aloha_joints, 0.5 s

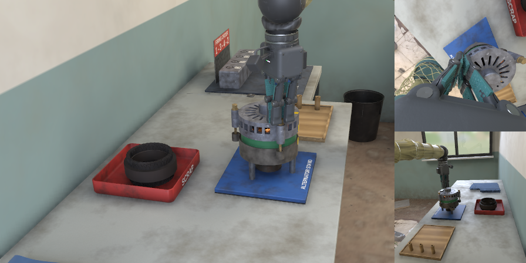R joints 120 31 72 98 115 85 43, 730 -47 943, 0 0 -100, 33 -94 0, 3. Torso joints 431. Camera 893 836 1318, 1 -91 -41, -100 2 -6
[2.097, 0.535, 1.251, 1.716, 2.009, 1.477, 0.749, 0.03, 0.431]

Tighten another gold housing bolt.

[2.208, 0.492, 1.095, 1.712, 2.111, 1.380, 1.756, 0.00, 0.431]
